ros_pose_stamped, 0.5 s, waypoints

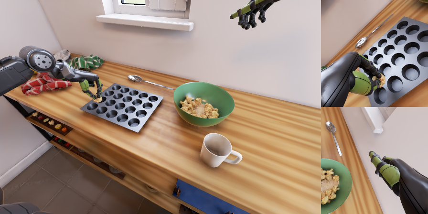R 622 -136 335, 0 -1 -100, 87 49 -1, 0, tips 64 96 80, 23 81 105, 5 84 111, -13 78 105, -32 69 91. L 470 412 92, 1 -3 -100, -95 30 -2, 3, tips 15 -38 124, 24 -52 125, 6 -60 125, -10 -43 56, -22 -42 50. Base. Head 15 42. Camera 103 24 437, 72 19 -67, 26 -97 0
right_pose: {position: {x: 0.6221, y: -0.1358, z: 0.3345}, orientation: {x: -0.503, y: -0.864, z: 0.004, w: 0.000}}
right_gripper: {position: 0.0000}
right_thumb: {thumb_x: 0.0643, thumb_y: 0.0960, thumb_z: 0.0799}
right_index: {index_x: 0.0229, index_y: 0.0807, index_z: 0.1052}
right_middle: {middle_x: 0.0051, middle_y: 0.0842, middle_z: 0.1107}
right_ring: {ring_x: -0.0130, ring_y: 0.0784, ring_z: 0.1053}
right_little: {little_x: -0.0319, little_y: 0.0689, little_z: 0.0908}
left_pose: {position: {x: 0.4702, y: 0.4116, z: 0.0916}, orientation: {x: 0.589, y: -0.808, z: 0.014, w: 0.003}}
left_gripper: {position: 0.0027}
left_thumb: {thumb_x: 0.0151, thumb_y: -0.0385, thumb_z: 0.1238}
left_index: {index_x: 0.0237, index_y: -0.0525, index_z: 0.1250}
left_middle: {middle_x: 0.0056, middle_y: -0.0599, middle_z: 0.1253}
left_ring: {ring_x: -0.0101, ring_y: -0.0434, ring_z: 0.0557}
left_little: {little_x: -0.0221, little_y: -0.0420, little_z: 0.0505}
base: {forward: 0.0000, left: 0.0000, turn_left: 0.000}
head: {pan: 0.261, tilt: 0.734}

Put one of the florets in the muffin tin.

right_pose: {position: {x: 0.6222, y: -0.1359, z: 0.3345}, orientation: {x: -0.503, y: -0.864, z: 0.004, w: 0.000}}
right_thumb: {thumb_x: 0.0643, thumb_y: 0.0952, thumb_z: 0.0793}
right_index: {index_x: 0.0229, index_y: 0.0808, index_z: 0.1052}
right_middle: {middle_x: 0.0051, middle_y: 0.0844, middle_z: 0.1108}
right_ring: {ring_x: -0.0130, ring_y: 0.0786, ring_z: 0.1053}
right_little: {little_x: -0.0319, little_y: 0.0690, little_z: 0.0909}
left_pose: {position: {x: 0.4597, y: 0.4599, z: 0.0654}, orientation: {x: 0.600, y: -0.800, z: 0.000, w: 0.003}}
left_gripper: {position: 0.0000}
left_thumb: {thumb_x: 0.0150, thumb_y: -0.0472, thumb_z: 0.1209}
left_index: {index_x: 0.0230, index_y: -0.0510, index_z: 0.1242}
left_middle: {middle_x: 0.0057, middle_y: -0.0507, middle_z: 0.1212}
left_ring: {ring_x: -0.0102, ring_y: -0.0437, ring_z: 0.0555}
left_little: {little_x: -0.0215, little_y: -0.0412, little_z: 0.0509}
base: {forward: 0.0001, left: 0.0002, turn_left: 0.000}
head: {pan: 0.259, tilt: 0.734}
